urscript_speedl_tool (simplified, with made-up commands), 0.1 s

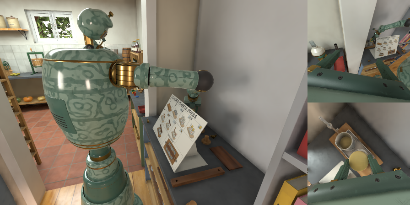R 273 452 945, 10 92 37, 97 -1 -26, 54. L -325 93 1244, 89 45 -11, -17 10 -98, 110. Base. Camera 593, 0 38 93, 100 1 0

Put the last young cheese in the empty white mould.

right: speedl(in_tool([-0.013, -0.002, 0.044, 0.00, 0.00, 0.00]), a=5)
right: rq_move(136)
left: speedl(in_tool([0.000, 0.000, 0.000, 0.00, 0.00, 0.00]), a=5)
left: rq_move(0)
set_base([0.000, 0.000, 0.00])
